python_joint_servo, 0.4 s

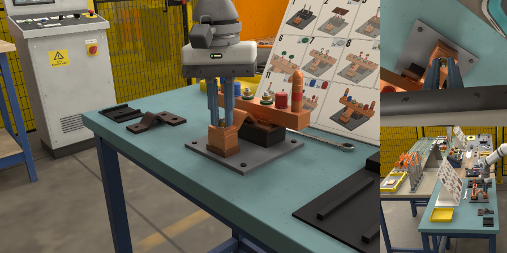R joints 36 38 91 0 51 -85, 535 -350 920, 1 -1 -100, -75 66 -1, 12. Torso joints 480. Base. Camera 253 -817 1120, 40 84 -36, 89 -45 -6
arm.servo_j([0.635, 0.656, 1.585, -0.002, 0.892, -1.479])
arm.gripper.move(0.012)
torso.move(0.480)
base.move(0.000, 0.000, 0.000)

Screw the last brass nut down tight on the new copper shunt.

arm.servo_j([0.636, 0.656, 1.586, 0.000, 0.893, -0.552])
arm.gripper.move(0.000)
